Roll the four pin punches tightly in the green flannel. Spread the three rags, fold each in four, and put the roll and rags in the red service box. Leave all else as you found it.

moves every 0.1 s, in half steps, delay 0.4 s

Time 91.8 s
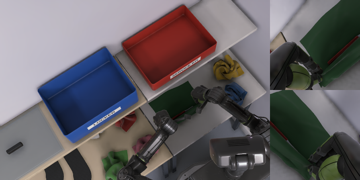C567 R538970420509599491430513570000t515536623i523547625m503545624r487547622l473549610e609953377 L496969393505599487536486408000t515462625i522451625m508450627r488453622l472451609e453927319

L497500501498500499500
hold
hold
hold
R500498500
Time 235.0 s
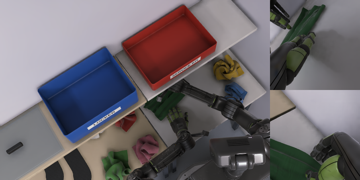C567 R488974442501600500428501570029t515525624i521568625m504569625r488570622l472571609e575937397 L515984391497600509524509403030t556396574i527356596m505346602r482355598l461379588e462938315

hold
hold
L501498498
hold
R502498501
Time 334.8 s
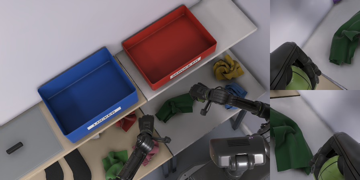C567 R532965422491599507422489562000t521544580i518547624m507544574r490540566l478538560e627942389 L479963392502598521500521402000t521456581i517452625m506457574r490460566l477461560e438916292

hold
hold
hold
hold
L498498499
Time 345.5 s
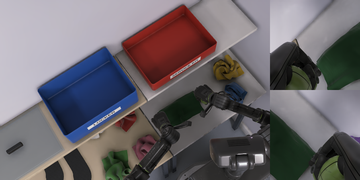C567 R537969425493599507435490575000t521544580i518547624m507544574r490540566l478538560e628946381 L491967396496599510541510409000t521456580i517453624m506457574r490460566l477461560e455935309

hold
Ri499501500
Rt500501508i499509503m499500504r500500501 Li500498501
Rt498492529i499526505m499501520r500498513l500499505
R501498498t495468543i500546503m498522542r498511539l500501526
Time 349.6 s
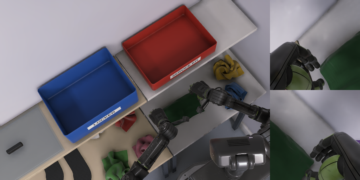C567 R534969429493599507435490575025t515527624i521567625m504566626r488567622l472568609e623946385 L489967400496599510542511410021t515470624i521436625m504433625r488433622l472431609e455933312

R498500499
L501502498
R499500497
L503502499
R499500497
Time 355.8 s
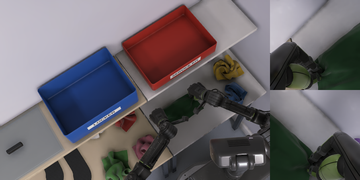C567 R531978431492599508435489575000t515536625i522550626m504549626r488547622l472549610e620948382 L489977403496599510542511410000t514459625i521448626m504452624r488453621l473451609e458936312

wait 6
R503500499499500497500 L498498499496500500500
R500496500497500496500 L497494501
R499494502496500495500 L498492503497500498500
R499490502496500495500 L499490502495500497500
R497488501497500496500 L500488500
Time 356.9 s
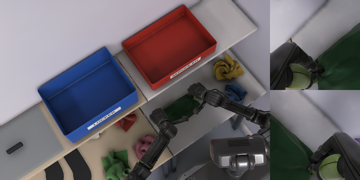C567 R531978431492599508435489575000t514539624i519552626m502548625r488547622l472549610e621948382 L489977403496599510542511410000t513459625i521448626m504452624r488453621l473451609e458936312

R497488501497500496500 L499486502497500498500
R497486501497500498500 L499486502497500498500
R498488499497500498500 L499488502497500498500
R497488501497502496500 L499488502495498497500
R497488501497502496500 L499488502
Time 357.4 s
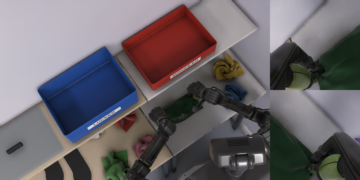C567 R531976431496600505434494575000t514539624i519552626m502548625r488547622l472549610e618947385 L489975404497600505542506409000t513459625i521448626m504452624r488453621l473451609e458935314

R499488502497500498500 L499488502496500500500
R499488502497500498500 L499488502496500500500
R500490500497500496500
R499496497
hold
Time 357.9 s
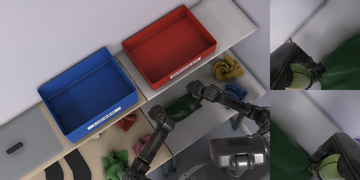C567 R530974432499600502435498576000t514539624i519552626m502548625r488547622l472549610e615947387 L488973405499600502543502410000t513459625i521448626m504452625r488453621l473451609e458934317

hold
R500494500 L500494500498500499500
R499490502498500499500 L499490502497502498500
R498488503 L496488503
R496488503498500499500 L496488503499500497500
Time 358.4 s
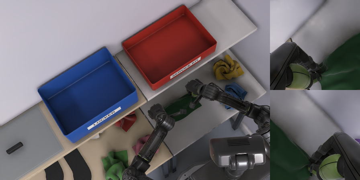C567 R530972432501600500435501576000t514539624i519552626m502548625r488547622l472549610e614946389 L488971405499600499543500410000t513459625i521448626m504452625r488453621l473451609e458933318

R497488501497500498500 L497488501497500496500
R499488502 L499488502497500498500
R499486502498500499500 L499488502
R497488501497500498500 L497488501497500498500
R497488501497500496500 L497486501
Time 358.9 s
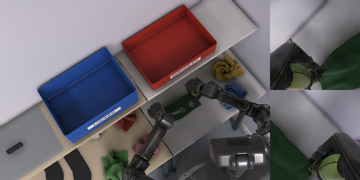C567 R529971433502600499435502576000t514539624i519552626m502548625r488547622l472549610e613945390 L488970406501600498542498409000t513459625i521448626m504452625r488453621l473451609e457932319

R497488501 L496488503498500499500
L500492500498500499500
hold
hold
hold
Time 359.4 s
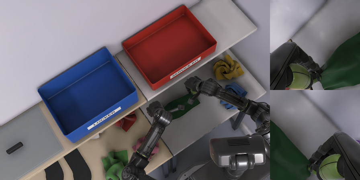C567 R529968434504600496435506576000t514539624i519552626m502548625r488547622l472549610e610944393 L487967407503600494542494409000t513459625i521448626m504452625r488453621l473451609e457930321

R500492500498500499500 L498494499
R499488502497500498500 L497490501498500499500
R497488501497500498500 L497488501497500498500
R497488501497500496500 L497488501497500498500
R499488502497500496500 L497486501
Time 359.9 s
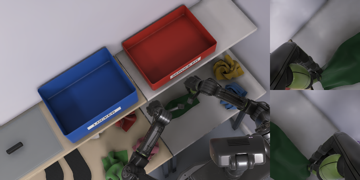C567 R529967434504600495435506576000t514539624i519552626m502548625r488547622l472549610e610944393 L487966407503600494542493409000t513459625i521448626m504452625r488453621l473451609e457930322

R499488502497500498500 L497486501498500499500
R497488501497500498500 L499488502497500498500
R497488501 L499488502
R500490500 L498490499
hold
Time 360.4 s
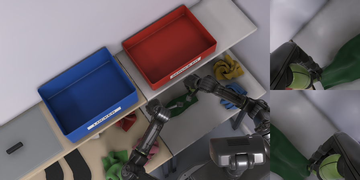C567 R528965434507599492435510575000t514539624i519552626m502548625r488547622l472549610e607943395 L487964408504600491542490410000t513459625i521448626m504452625r488453621l473451609e457929324

hold
hold
hold
hold
R498498503498500499500 L497498501498500499500
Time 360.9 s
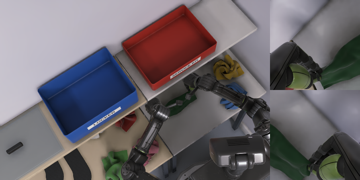C567 R528963435507599491435512575000t514539624i519552626m502548625r488547622l472549610e606942397 L486962408505599490542488410000t513459625i521448626m504452625r488453621l473451609e457928325

R493500508497500498500 L494500506497500496500
R491500511496500500500 L491500511497500496500
R491502511496500500500 L490500513497500496500
R493502512496500500500 L490500513498500495500
R490502513496500500500 L491502511498498495500
R490502513496500500500 L490502510498498495500
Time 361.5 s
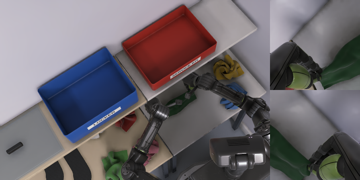C567 R527963436508599489435513575000t514539624i519552626m502548625r488547622l472549610e604941397 L486962409506599489542487410000t513459625i521448626m504452625r488453621l473451609e457927325

R491502511495500502500 L490502510497500496500
R492502514495502502500 L490504513497500496500
R492504514496502500500 L490504513498500495500
R491504511496500500500 L491504511498498495500
R491506511496500500500 L491506511498498495500e500490509
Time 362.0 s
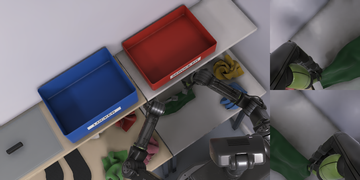C567 R525965440509598485435517574000t514539624i519552626m502548625r488547622l472549610e601940399 L483964413511598486542483411000t513459625i521448626m504452625r488453621l473451609e458927328

R493506512496502500500 L491506511e500492509
R493506512496502500500 L491508509497500496500
R492508509496500500500 L492510509497500496500
R492508509496500500500 L492508509497500496500
R492510509497500498500 L493508508497500496500
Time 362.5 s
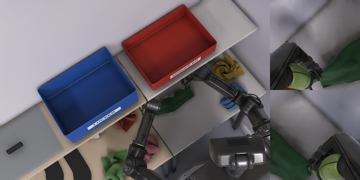C567 R522966443508598480436520574000t514539624i519552626m502548625r488547622l472549610e597938401 L481965416515598484541479411000t513459625i521448626m504452625r488453621l473451609e459925330

R492510509497500498500 L492510509497498496500
R493510508497500498500 L493512508
R493510508497500498500 L493512508498500499500
R494512506 L494512506497500498500
R496512507497500496500 L496512507497500498500
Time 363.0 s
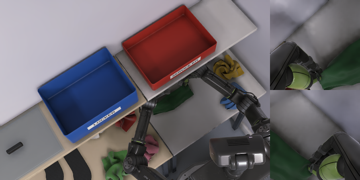C567 R520969447509596475436524573000t514539624i519552626m502548625r488547622l472549610e593937402 L479968420519597482541475412000t513459625i521448626m504452625r488453621l473451609e460924332

R496514507 L497514505497500498500
R495512504497500498500 L495514504497500498500
R496510503 L496512503497500498500
R496508503498500499500 L497508501
L498504499
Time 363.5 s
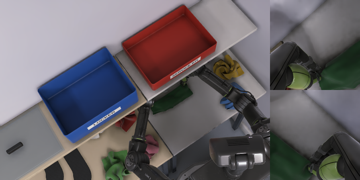C567 R518974449511595472437529572000t514539624i519552626m502548625r488547622l472549610e590935403 L477972423521595479541472413000t513459625i521448626m504452625r488453621l473451609e462924335

R501500498
L501498498
L501498498
hold
L499498497498500499500t505468484
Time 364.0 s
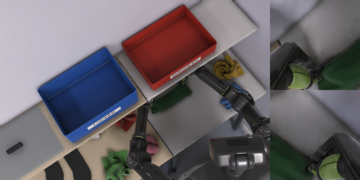C567 R517977451512594469437532571000t514539624i519552626m502548625r488547622l472549610e587935404 L476975424523595477540469414000t513459625i521448626m504452625r488453621l473451609e464923337

R501496498t503522491i501488495m502496497r500505500l499504500 Lt504477490i499514494m500502498r500496501l499497500
Rt502505497i502501498m502507499r499509500l499510500 L501496498t502495497i500500499m500493500r500489501l500494500
R501496498501502498500t501493500i502510500m501513500r499518502l500514500 L501496498t502508499i500490500m500487500r499483502l499488500
R501494498t500490501i501510500m501514500r500512500 Lt501512500i499490499m500487501r500488500l500488500
Rt499488501i500510500m501511500 L499494497t502513501i499490499m500490501
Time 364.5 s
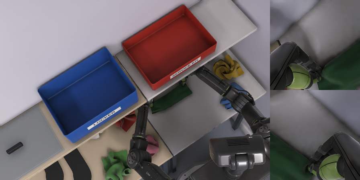C567 R518977451512594469437531571000t514539624i519552626m502548625r488547622l472549610e588935404 L476976424523594476540468414000t513459625i521448626m504452625r488453621l473451609e464923337

Rt499495501i500503500m501504500r501502499l501504500 Lt500506500i500496499m500496500l500495500
Rt500499500 Lt500501500
Li500501500m500501500
Rm500499500
hold
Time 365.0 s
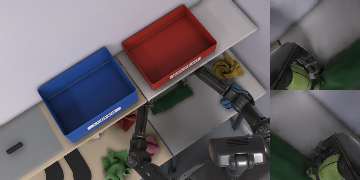C567 R518976451513594470438532572016t515532624i521563626m504563625r487562622l472563610e587934404 L476975424523594476540468414016t515468624i521438625m504437625r487438622l472437609e464923338

R501496498502500501500
R502492501 L497494498502500501500
R503488502503500502500 L495488497505500503500
R505482503507500504500 L492482493506500506500
R510480503509498505500 L491480491506502506500
R512476500510498506500 L492476489509502508500
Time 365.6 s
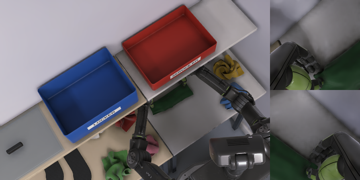C567 R518976451513595470438531572017t515531624i521563625m504563625r488563622l473565610e588935404 L476975424523594476540468414017t515469624i521437625m504437625r487437622l472435609e464923338

R516476495512500507500 L494476483510502510500
R520476488517500507500 L499476477514502512500
R523476483520498509500 L502476471517504514500
R527478476522498510500 L508476465521504516500
R529482468524500511500 L513480461521504516500
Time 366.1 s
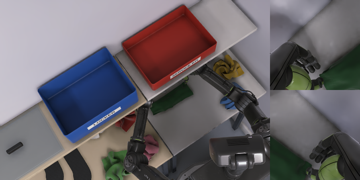C567 R520971452509597478436523574017t515531624i521563625m504563625r488563622l473565610e592935404 L474970422517597483541477412017t515469624i521437625m504437625r487437622l472435609e461923334

R529486461525500512500 L516486459522506517500
R528490458524500514500 L519492458522506514500e483514449
R522496460518500512500 L519498462519506511500
R516502468513500510500 L516502472514504508500
R508502482 L509502484
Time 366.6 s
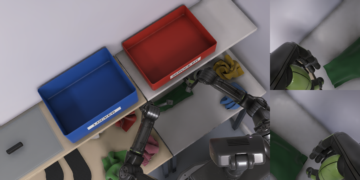C567 R527966447499600498435501576017t515531624i521563625m504563625r488563622l473565610e606941398 L475965414502600500539499408017t515469624i521437625m504437625r487437622l472435609e455927322

hold
L498500499501500498500
hold
hold
hold
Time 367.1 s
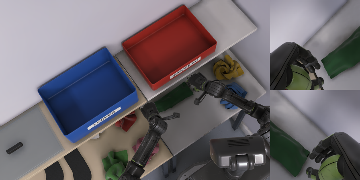C567 R531966440490599511435485575017t515531624i521563625m504563625r488563622l473565610e618946388 L479965407494599513535514408017t515469624i521437625m504437625r487437622l472435609e452931312

hold
R499498497 Lt504498500i500496501m500499500
Lt526488497i501477502m500488504r500494501l500499500
Lt545469485i504446492m499456504r499479503l497488500
Lt546453469i505434479m500428490r497450497l492471496
Lt523444458i504447473m500432479r495430479l490457487
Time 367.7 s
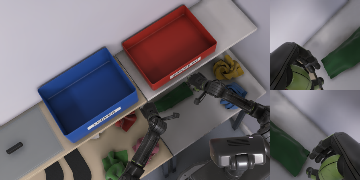C567 R531966440491599511435486575017t515531624i521563625m504563625r488563622l473565610e618946388 L479965408495599513536514408017t515469624i521437625m504437625r487437622l472435609e452931311

R501498498 Lt499454461i502470478m501457478r497446478l489456477
Lt488472476m501482487l495473483
Lt491491493i499499500m500496496r500493494l499489491
L501498498t497505505i494523519m499520512r500507506l501500500
Lt495521513i491555529m499567515r502546518l502518511
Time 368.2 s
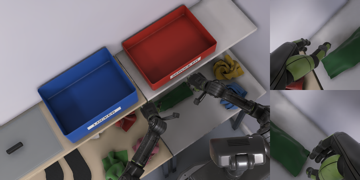C567 R531966440491599511435486575017t515531624i521563625m504563625r488563622l473565610e618946388 L479965408495599513536514408037t570415588i526365606m504362616r483376614l463399603e452931311

Lt485535513i492581522m501596484r505587498l510559510
Lt472544503i497570507m503579457r506586461l516576481
Lt471537494i501542498m502538456r505552450l514558460
Lt479525493i501516497l510523461
Lt490510495m500502493
